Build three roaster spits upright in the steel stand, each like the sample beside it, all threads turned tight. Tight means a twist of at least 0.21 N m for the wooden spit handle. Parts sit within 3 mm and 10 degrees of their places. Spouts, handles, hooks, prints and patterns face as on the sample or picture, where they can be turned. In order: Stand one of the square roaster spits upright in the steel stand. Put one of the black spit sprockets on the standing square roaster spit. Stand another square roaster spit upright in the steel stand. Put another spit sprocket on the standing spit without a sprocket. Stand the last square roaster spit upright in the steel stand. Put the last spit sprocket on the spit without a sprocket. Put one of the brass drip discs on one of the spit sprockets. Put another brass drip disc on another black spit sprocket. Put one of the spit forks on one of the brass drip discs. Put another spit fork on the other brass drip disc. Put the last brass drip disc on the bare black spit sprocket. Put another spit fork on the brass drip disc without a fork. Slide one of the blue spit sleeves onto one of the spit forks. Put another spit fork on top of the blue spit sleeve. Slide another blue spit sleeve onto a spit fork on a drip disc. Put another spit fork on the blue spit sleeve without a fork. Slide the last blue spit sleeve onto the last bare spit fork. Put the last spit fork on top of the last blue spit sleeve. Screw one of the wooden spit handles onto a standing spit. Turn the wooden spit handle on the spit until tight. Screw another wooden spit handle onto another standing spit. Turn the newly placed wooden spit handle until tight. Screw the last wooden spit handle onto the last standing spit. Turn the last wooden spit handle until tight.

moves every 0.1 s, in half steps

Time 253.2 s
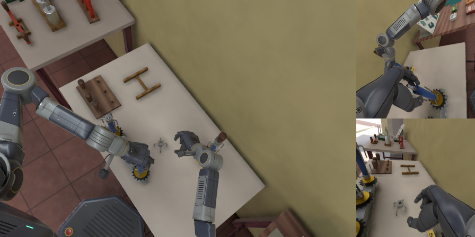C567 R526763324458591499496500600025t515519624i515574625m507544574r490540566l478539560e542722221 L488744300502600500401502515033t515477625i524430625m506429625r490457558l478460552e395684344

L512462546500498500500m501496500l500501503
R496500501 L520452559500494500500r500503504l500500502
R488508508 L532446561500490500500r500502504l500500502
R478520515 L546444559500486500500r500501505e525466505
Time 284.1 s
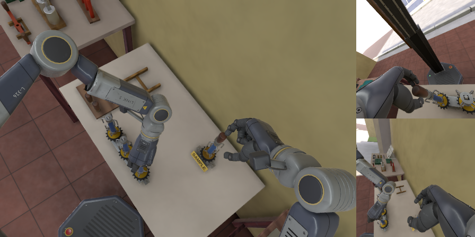C567 R544637287457590505512500599024t515520624i515574625m507543574r490540566l478539560e557640198 L488719298500600501531500595037t515479625i523428625m506427626r490459561l478460554e438626335

L497498499499400498500r500502503
L496498499500400500500r500502503l501501504
L496498499500400500500r500501503l500500502
L497498499499400498500l500500501
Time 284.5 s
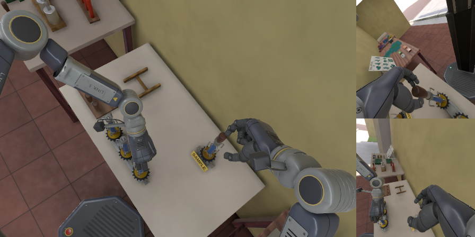C567 R544637287457590505512500599024t515520624i515574625m507543574r490540566l478539560e557640198 L488719298499600500456499590037t515479625i523428625m506427626r490461564l479461559e422620342

L499498498499400498500r500499501
L499500498499404498500r500499501
L500498500499422498500r500499501
L502496499501444497500e546464473
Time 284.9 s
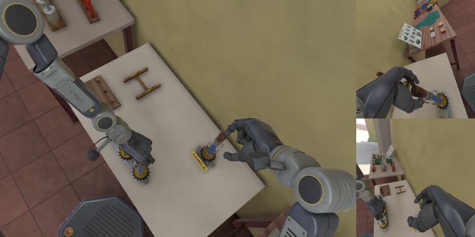C567 R544637287457590505512500599024t515520624i515574625m507543574r490540566l478539560e557640198 L488719297500600499409500541037t515479625i523427625m506427626r490460565l479461559e428606338

L502498499502454499500e529490485
L499500503502454499500
L498500501499440498500e514520498
L499500498499418498500e500556513
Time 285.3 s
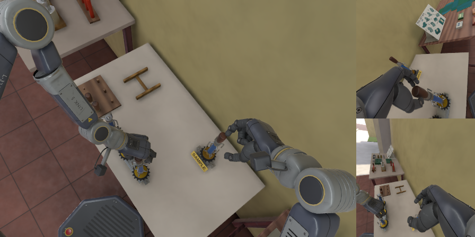C567 R544637287457590505512500599024t515520624i515574625m507543574r490540566l478539560e557640198 L489719297501600499400501502037t515479625i523427625m506427626r490460566l479461559e433606336

L496500499500404500500e486600521
L494500500501400502500e499614509
L494500502501410502500
L498500501501430502500
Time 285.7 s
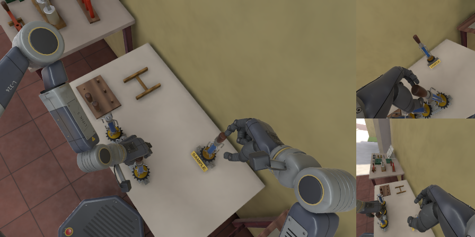C567 R544637287457590505512500599024t515520624i515574625m507543574r490540566l478539560e557640198 L488719298500600499423500436037t515479625i523427625m506427626r490460566l479461559e433626338

L499500498502456499500
L499498498502482499500
hold
hold
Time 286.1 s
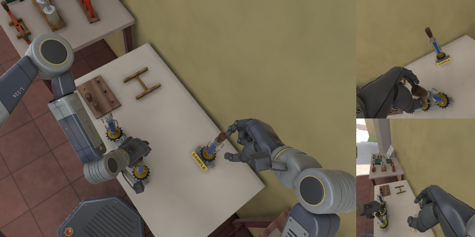C567 R544637287457590505512500599024t515520624i515574625m507543574r490540566l478539560e557640198 L488719297500600500438500422037t515479625i523427625m506427626r490460566l479461559e436631336

hold
hold
hold
L500500500
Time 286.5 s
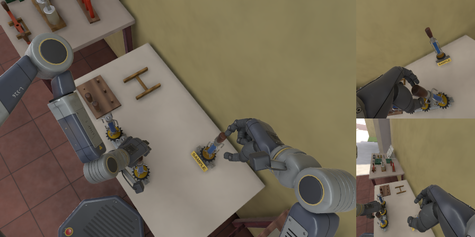C567 R544637287457590505512500599024t515520624i515574625m507543574r490540566l478539560e557640198 L488719298500600500437500422037t515479625i523427625m506427626r490460566l479461559e436631336

hold
hold
Lt500498500m500501500
Lt500494500i500505500m500505500
Lm500505500
